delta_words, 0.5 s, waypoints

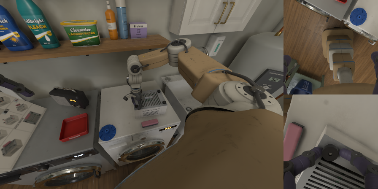R -35 518 419, -1 100 0, -62 0 79, 27, tips 0 -22 146, 0 22 146. L -338 159 119, 0 100 0, 71 0 71, 126, tips 0 75 146, 0 -74 147. Base. Head -45 44. Camera 645, 0 70 72, 100 0 0

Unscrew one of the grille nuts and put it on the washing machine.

R up 1 ccw 2 close 20t500514495i500482493 L right 0 tipaway 0 B500500499
